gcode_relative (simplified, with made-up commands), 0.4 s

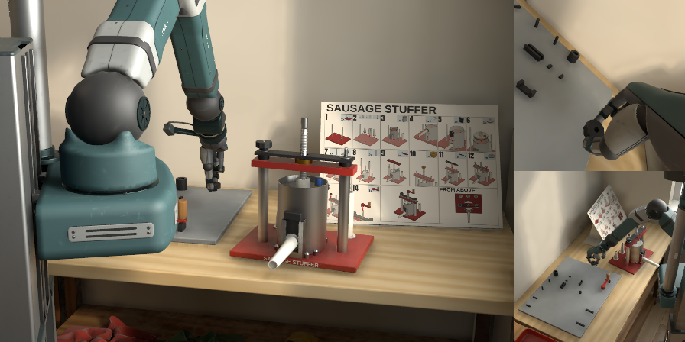R 291 573 940, 0 0 -100, 40 92 0, 13, tips 15 27 124, 15 67 125, 7 43 64. Base. Camera 63 -1047 1391, 19 95 -25, 98 -20 1

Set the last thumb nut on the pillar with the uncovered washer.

G91 G1 X-0.1 Y0.0 Z94.1 A0.0 B0.0 C0.0 S0.1
M100 (middle) 0.0 1.0 -0.5
